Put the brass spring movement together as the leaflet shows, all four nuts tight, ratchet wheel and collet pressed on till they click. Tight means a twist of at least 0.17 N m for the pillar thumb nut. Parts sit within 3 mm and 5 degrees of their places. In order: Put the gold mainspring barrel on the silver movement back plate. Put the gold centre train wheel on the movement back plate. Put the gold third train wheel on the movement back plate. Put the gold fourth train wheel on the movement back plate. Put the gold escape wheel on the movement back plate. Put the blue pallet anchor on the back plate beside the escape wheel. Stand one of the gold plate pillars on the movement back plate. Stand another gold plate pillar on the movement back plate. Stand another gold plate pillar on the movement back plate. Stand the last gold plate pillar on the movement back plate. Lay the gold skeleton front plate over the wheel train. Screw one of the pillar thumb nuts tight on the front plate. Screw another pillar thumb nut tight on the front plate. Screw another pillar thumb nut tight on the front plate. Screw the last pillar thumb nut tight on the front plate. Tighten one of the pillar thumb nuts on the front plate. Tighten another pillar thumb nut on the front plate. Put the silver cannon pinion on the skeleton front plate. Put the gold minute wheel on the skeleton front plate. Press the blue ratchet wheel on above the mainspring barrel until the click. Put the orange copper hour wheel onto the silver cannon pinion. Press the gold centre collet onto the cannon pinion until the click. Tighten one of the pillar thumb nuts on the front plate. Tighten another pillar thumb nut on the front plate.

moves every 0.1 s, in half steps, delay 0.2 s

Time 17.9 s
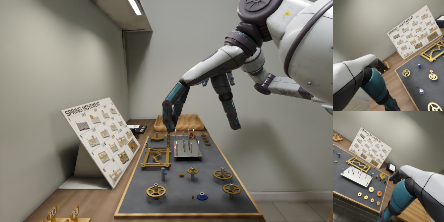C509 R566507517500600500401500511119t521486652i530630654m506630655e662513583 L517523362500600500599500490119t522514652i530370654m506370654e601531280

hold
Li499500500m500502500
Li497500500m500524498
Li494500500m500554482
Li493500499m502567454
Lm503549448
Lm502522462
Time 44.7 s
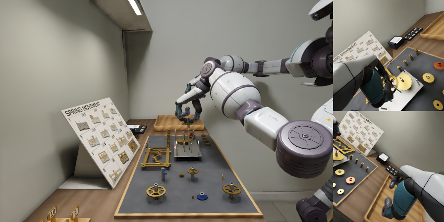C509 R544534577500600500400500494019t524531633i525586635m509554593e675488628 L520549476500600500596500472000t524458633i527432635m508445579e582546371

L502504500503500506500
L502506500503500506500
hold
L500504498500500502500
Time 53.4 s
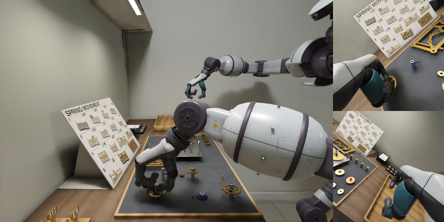C509 R544534577500600500400500494019t524531633i525586635m509554593e675488628 L486577383500600500596500472000t524458634i527430636m508445593e611542322

L500474500t501491495m500500496
L502452500t501490496i502512494m500500496
L503434504m500500496
L506418515500498498500m500500496e479468497
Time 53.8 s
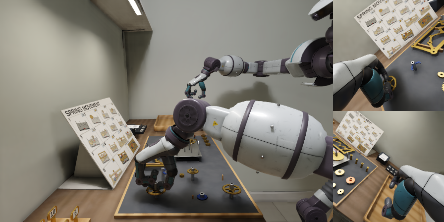C509 R544534577500600500400500494019t524531633i525586635m509554593e675488628 L486574383500600500596500472000t524456632i527431635m509446588e610540322

L509412535500496498500m500500496
L516428558500494500500
L526452581500492500500m500500496
L529476593500490498500
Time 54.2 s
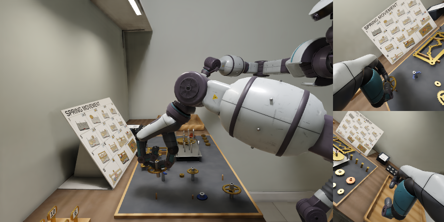C509 R544534577500600500400500494019t524531633i525586635m509554593e675488628 L488556388500600500597500475000t524456633i527432636m509446583e606535323

L530492597500488498500
L532500598500488500500i502512493m500499498
L532498598500490500500e468514545
L532498598500490500500e465510551
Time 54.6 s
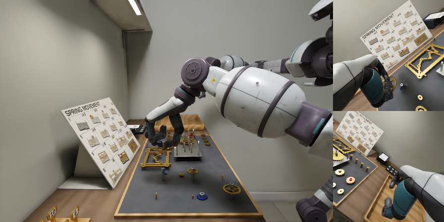C509 R544534577500600500400500494019t524531633i525586635m509554593e675488628 L494552408500600500598500482000t524456633i527432636m509446580e600538331

L530498599500488500500e464514558
L532502600500488498500e465516564
L532502598498490498500
L530498599498490500500
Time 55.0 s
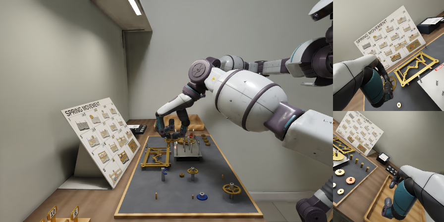C509 R544534577500600500400500494019t524531633i525586635m509554593e675488628 L501552429500600501600500491000t524456633i527432636m509445578e592541343

L530500599500488500500
L532500598500488500500e466510577
L532500597500490500500e468506577
L529508591500490500500e476510576
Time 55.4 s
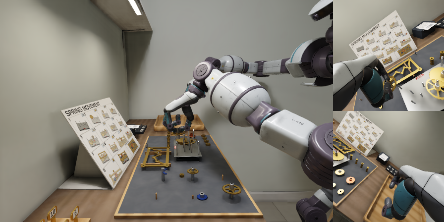C509 R544534577500600500400500494019t524531633i525586635m509554593e675488628 L508552450500600500600500500000t524456633i527432636m509445578e585545359

L525518579498492500500e485514567
L517526546498496500500e495514539
L506528517e504514512
L500518500e506508499
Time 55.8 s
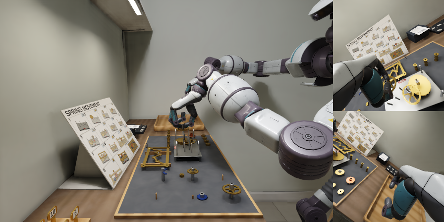C509 R544534577500600500400500494019t524531633i525586635m509554593e675488628 L514554469500600500600500506000t524456633i527432636m509445578e582547372

L500506498e504502497
hold
hold
hold
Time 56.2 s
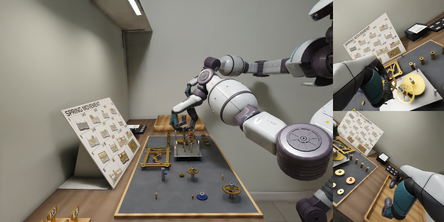C509 R544534577500600500400500494019t524531633i525586635m509554593e675488628 L514558469500600500600500507000t524456633i527432636m509445578e583548372

hold
hold
hold
hold
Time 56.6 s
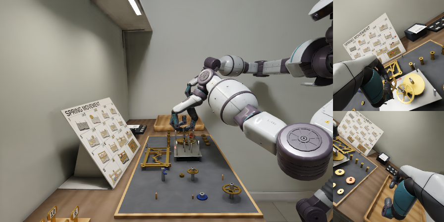C509 R544534577500600500400500494019t524531633i525586635m509554593e675488628 L514558469500600500600500507000t524456633i527432636m509445578e583548372

L500504500499498506500
L500506498500500512500
L500506498500500512500
L500504498499500508500
L500504500499500504500
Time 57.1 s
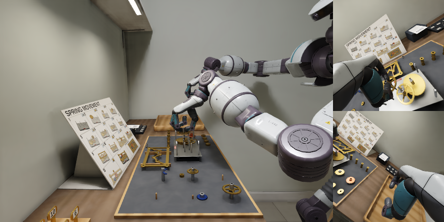C509 R544534577500600500400500494019t524531633i525586635m509554593e675488628 L514558469494600499600506507000t524456633i527432636m509445578e584549371

L500506500500502502500
L500508500500510502500
L500508498500520500500
L500508498500526500500
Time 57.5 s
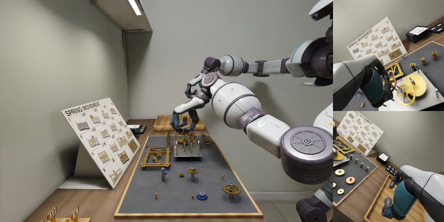C509 R544534577500600500400500494019t524531633i525586635m509554593e675488628 L514559469491600499599509505000t524456633i527432636m509445578e585550369

L500508500502526500500
L500506500502522500500
L500502500500518500500i503512492m500499500
L500500500500510500500
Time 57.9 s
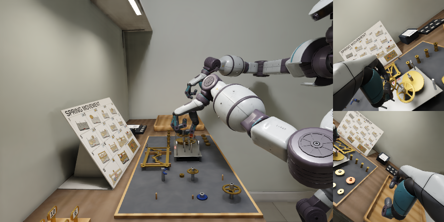C509 R544534577500600500400500494019t524531633i525586635m509554593e675488628 L514561469491600500599509488000t524456633i527432636m509445578e587549364

L500500498502504500500
Le499496494
L500500500
hold
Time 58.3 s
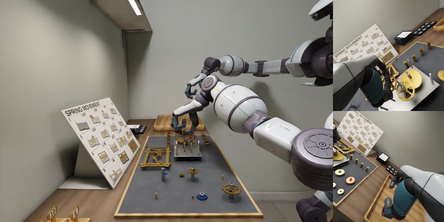C509 R544534577500600500400500494019t524531633i525586635m509554593e675488628 L514561469491600501598509481000t523456633i531432636m509444578e587549362

hold
hold
L500512500
L500524500t503491497i499512492
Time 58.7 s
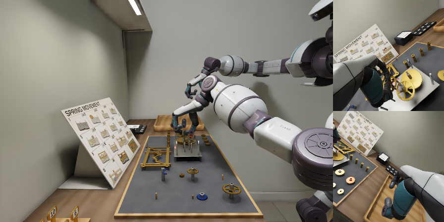C509 R544534577500600500400500494019t524531633i525586635m509554593e675488628 L514561469491600502598509481000t523456633i531432636m509444578e587549362

L502534500
L502536500
L500532500
L500522500
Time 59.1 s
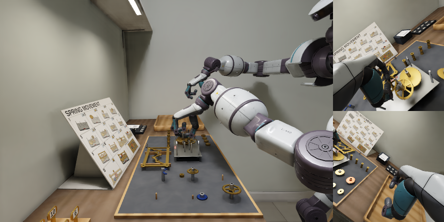C509 R544534577500600500400500494019t524531633i525586635m509554593e675488628 L514567469491600502598509481000t524456633i531432636m509444578e589552361

L500510500
hold
hold
hold
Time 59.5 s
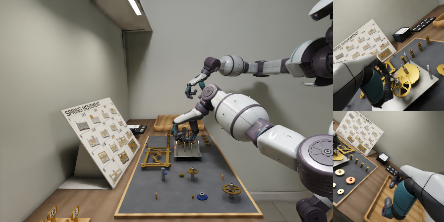C509 R544534577500600500400500494019t524531633i525586635m509554593e675488628 L514570469491600502598509481000t524457633i531432635m509444578e590553361

hold
L500504500500498500500t501495498i499507496
L500504500500496500500t500499500i500501500
Lt500501500i500499500
hold
L500502500t500501500i500499500
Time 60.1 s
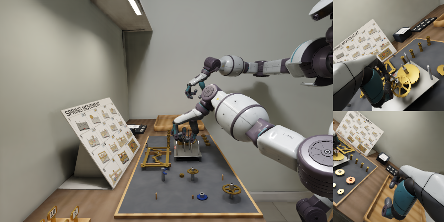C509 R545534577500600500400500494019t524531633i525586635m509554593e675488628 L514571469491600502598509483000t524457633i530432636m509444578e590553362

L500498500t500501500i500499500
L500486500t501506500i501495500m500500501e492488499
L500468498t501510500i500488499m500501506
L504444485500500498500t500511500i497486499m500500507
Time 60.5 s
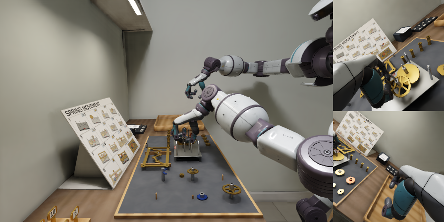C509 R544534577500600500400500494019t524531633i525586635m509554593e675488628 L514571469491600501598509483002t524459633i530430636m509444578e590553362

L510434468t500509500i497488500m500500507
L517448437500500498500i496493500m500500507
L526476410t500501500i497497500m500501506e531482419
L532496395499500496500t500499500m500501505
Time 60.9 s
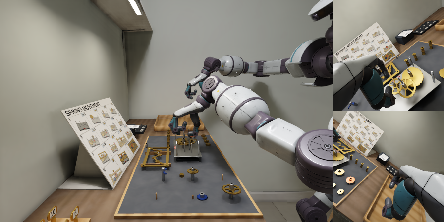C509 R544534577500600500400500494019t524531633i525586635m509554593e675488628 L515559464491600502598509483021t524471633i528415635m509444586e589548356

L531498393499502494500i499500500m500501503
L534500394
L532500395499500496500e564476406
L532502395499500496500
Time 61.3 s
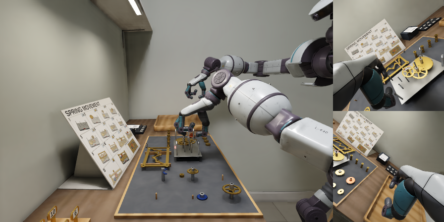C509 R544534577500600500400500494019t524531633i525586635m509554593e675488628 L521557445493600501598507482021t524470633i525413635m509446592e597546341

L532500395499500494500
L532502395
L532500395499500496500
L532500395499502496500e581446418
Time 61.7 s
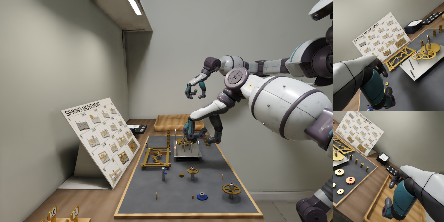C509 R544534577500600500400500494019t524531633i525586635m509554593e675488628 L529557419496600501598504482020t524470633i525413635m509446593e616539317

L532500395499500496500e584438422
L532502395499500496500e589434427
L530510399499500496500
L525536418499500496500
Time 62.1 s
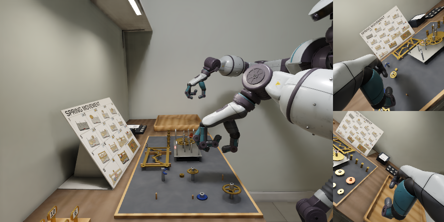C509 R544534577500600500400500494019t524531633i525586635m509554593e675488628 L536558397498600500598502481020t524470633i525413635m509446593e635527300

L518562443
L508562471
L503542490
L500520498
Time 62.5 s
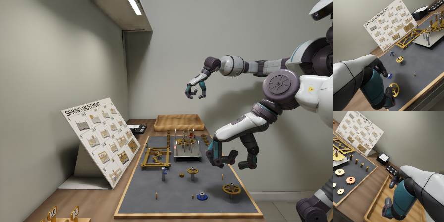C509 R545534577500600500400500494019t524531633i525586635m509554593e675488628 L541567381500600500598500481020t524470633i525413635m509446593e647520292

hold
L500500502
hold
hold
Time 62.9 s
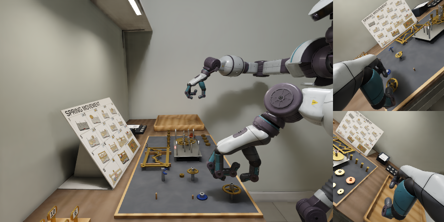C509 R544534577500600500400500494019t524531633i525586635m509554593e675488628 L541571380500600500598500481020t524470633i525413635m509446593e648520292

hold
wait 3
L498506500t500497500i500503500
L496512501t500495500i500505500
L496516501
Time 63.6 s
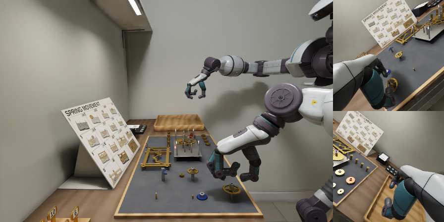C509 R544534577500600500400500494019t524531633i525586635m509554593e675488628 L541571381500600500598500481020t524470633i525414635m509446593e648521293

L498518500i501505500
L500518500i501505500
L502516500t500499500i501505500
L502512500t500498500i500505500
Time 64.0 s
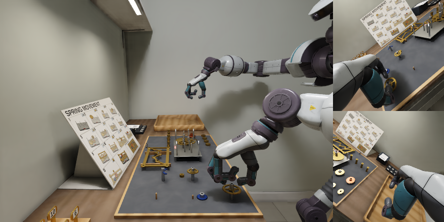C509 R544534577500600500400500494019t524531633i525586635m509554593e675488628 L540575381500600500598500481012t524465633i526420635m509446593e648522293

L500508500t500497500i500505500
Lt500496500i500505500
Lt500496500i501505500
Lt500496500i501505500
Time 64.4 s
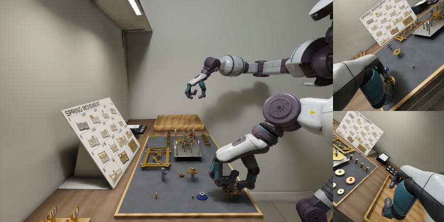C509 R544534577500600500400500494019t524531633i525586635m509554593e675488628 L540576381500600500598500481007t524463633i527426635m509446593e648523293

Lt500496500i501505500
Lt500496500i500505500
Lt500501500i500501500
Lt500497498i500504497m500500499
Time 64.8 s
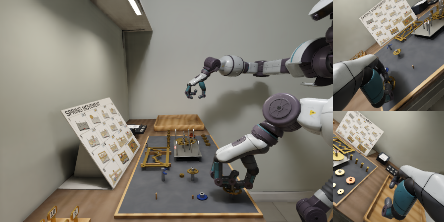C509 R544534577500600500400500494019t524531633i525586635m509554593e675488628 L540576381500600500598500481000t524459634i527431636m509446593e648523293

L500500500t501493496i502508495m500500496
L500490500t501489495i502510494
L502474502m500500496
L501454504t501490496i502512494m500500496
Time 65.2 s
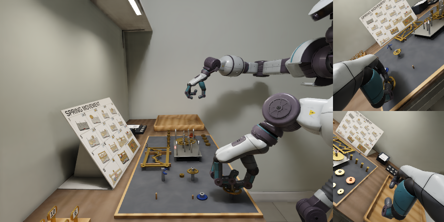C509 R544534577500600500400500494019t524531633i525586635m509554593e675488628 L540576381500600500598500481000t524458633i527431636m509446590e648523293

L498440512m500500496
L490442542500496498500m500500496e454514519
L482456573500492498500m500500496
L475470592500488500500
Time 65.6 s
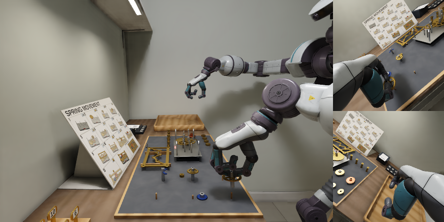C509 R545534577500600500400500494019t524531633i525586635m509554593e675488628 L540566383500600500598500482000t524456632i527432636m509446585e646521293

L473478599500488500500m500500496
L475482598500488500500
L475480598498488500500e403544584
L478482600498488500500m500498498e405534588
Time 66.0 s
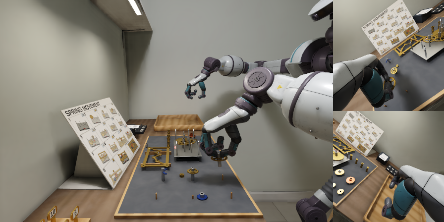C509 R544534577500600500400500494019t524531633i525586635m509554593e675488628 L534559405500600501600500491000t525456632i527432636m509446580e624536309

L476480600500488500500
L475482598500488500500
L475482598498488500500
L475482598498488500500e423510600
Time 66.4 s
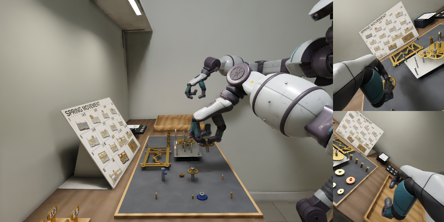C509 R544534577500600500400500494019t524531633i525586635m509554593e675488628 L530556423501600501600499499000t525456632i527432636m509444578e609541324

L477482598500488500500e429502599
L477482598500490502500e435500600
L477486596498490502500e443498599
L478502586498490500500e456502589
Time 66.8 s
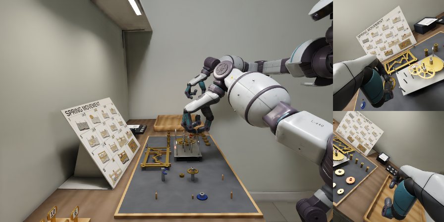C509 R544534577500600500400500494019t524531633i525586635m509554593e675488628 L524552447501600501600499509000t525456632i527432636m509444578e589544351

L482518571500492500500e474508570
L492530542500494502500e493514537
L496526515
L500518500
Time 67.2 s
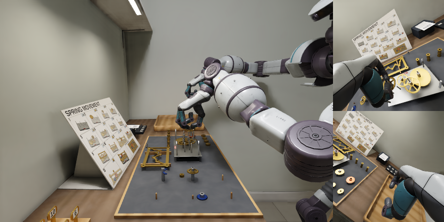C509 R544534577500600500400500494019t524531633i525586635m509554593e675488628 L520554462501600500599499515000t525456632i527432636m509444578e583545366

Li503512493
hold
hold
hold
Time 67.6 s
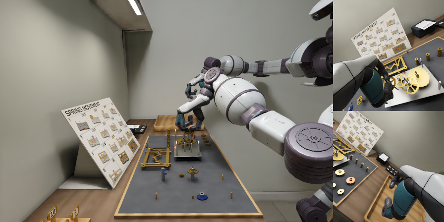C509 R544534577500600500400500494019t524531633i525586635m509554593e675488628 L520557462500600500599500516000t525456632i529432636m509444578e584546366

hold
hold
hold
Lt502495498i498508494
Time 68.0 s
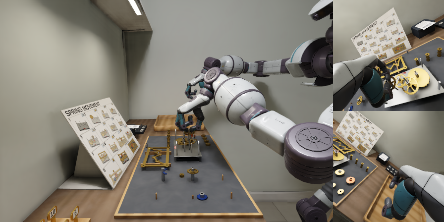C509 R544534577500600500400500494019t524531633i525586635m509554593e675488628 L520557462500600500599500516000t523456632i531432636m509444578e584546366

Lt502498500i497506496
hold
hold
L502502500497500505500t501495498
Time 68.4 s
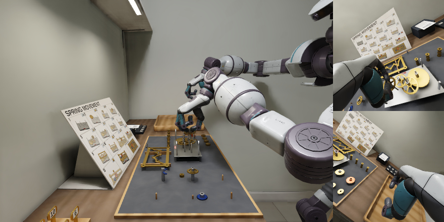C509 R544534577500600500400500494019t524531633i525586635m509554593e675488628 L520557462500600500599500516000t524458633i527432636m509444578e584546366

L502504500491500511500
L500504500488500516500
L500502502488500514500
L502502502491500511500t501494498
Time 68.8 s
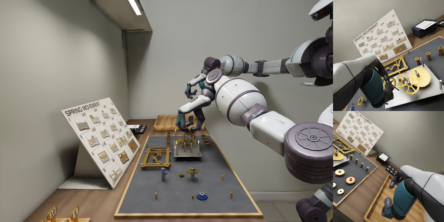C509 R544534577500600500400500494019t524531633i525586635m509554593e675488628 L520557462493600495598508515000t525458633i527432636m509444578e584546365

L500502500495500507500
L500504498496500503500i502507496
L500504500498502500500
L500506500500510500500
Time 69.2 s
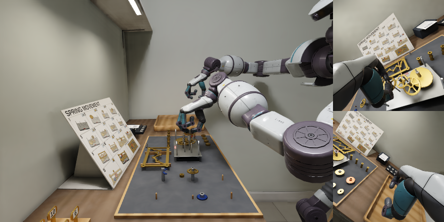C509 R544534577500600500400500494019t524531633i525586635m509554593e675488628 L520558462487599490598514515000t525458633i527432636m509444578e583545366

L500508500500520500500t501493498i501507495
L500510500500526500500i501508495
L500512498502528500500t501492497i501509494e513494460
L500512498502524500500t501491496i501510494e513494462
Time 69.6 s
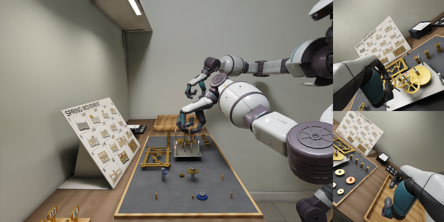C509 R545534577500600500400500494019t524531633i525586635m509554593e675488628 L520559462486599491599514503000t525458633i528432635m509444578e585545362

L500512498502518500500t501490496i501511494
L500512500500510500500
L500512500500504498500
hold
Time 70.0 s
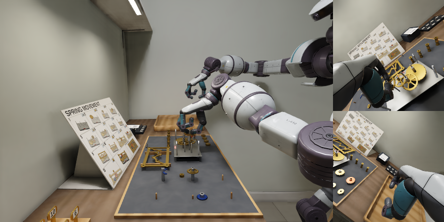C509 R545534577500600500400500494019t524531633i525586635m509554593e675488628 L520559462484599494598515490000t525458633i528432634m509444578e586544356

hold
L500510498500498500500
L500508498500494500500
L500506500500492498500
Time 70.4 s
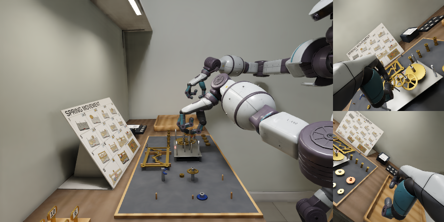C509 R545534577500600500400500494019t524531633i525586635m509554593e675488628 L520559462485599494598515490000t525457633i528432635m509444578e586544356

L500504500500490498500
L500504500500490500500
L500502500498492500500
L500500500498492500500
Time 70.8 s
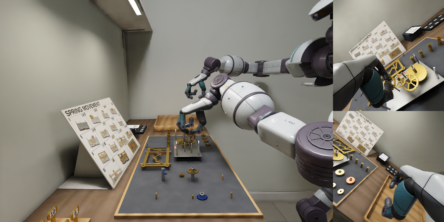C509 R544534577500600500400500494019t524531633i525586635m509554593e675488628 L520559462485599493599514496000t524457633i527432635m509444578e586544358

L500498500500490500500
L500496500500490500500
L500496500500490500500
L500496500500490500500
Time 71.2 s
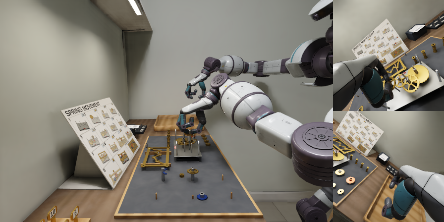C509 R544534577500600500400500494019t524531633i525586635m509554593e675488628 L520558462486599492599514503000t524458633i528433635m509444578e585545361

L500496502498490500500
L500494502498492500500
L500494500500492500500
L500496500500492500500e493494509
